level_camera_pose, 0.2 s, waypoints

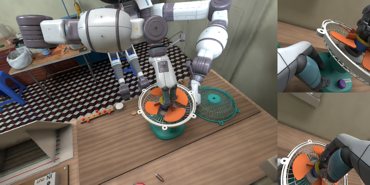R 59 437 366, 2 100 0, 5 0 -100, 19, tips 16 36 152, 33 73 154, 9 78 155. L 112 595 413, -78 60 -19, -34 -14 93, 19, tips 21 -30 153, 22 -86 155, 9 -54 93. Base. Camera 1454, -10 73 67, 99 13 0
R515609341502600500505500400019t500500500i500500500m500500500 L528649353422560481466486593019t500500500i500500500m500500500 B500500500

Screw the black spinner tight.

R515610341501600500482501402004t511534488i498486495m498482492 L528652353422560483466483592028i494482501m499500499
